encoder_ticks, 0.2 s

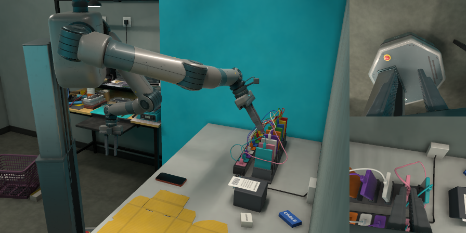R joints 75 8 -92 61 44 -79 92, 827 -88 1052, 47 -29 -83, -51 -86 1, 7. L joints 40 -11 143 112 152 81 124, 85 329 736, -4 -23 -97, 99 -16 0, 40. Torso joints 938. Base. Camera 355 -1422 1605, 6 94 -35, 100 -6 0
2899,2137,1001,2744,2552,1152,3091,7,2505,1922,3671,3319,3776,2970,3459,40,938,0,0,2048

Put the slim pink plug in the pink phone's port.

2874,2119,1002,2649,2538,1226,3050,0,2504,1922,3671,3319,3776,2971,3458,40,938,0,0,2048
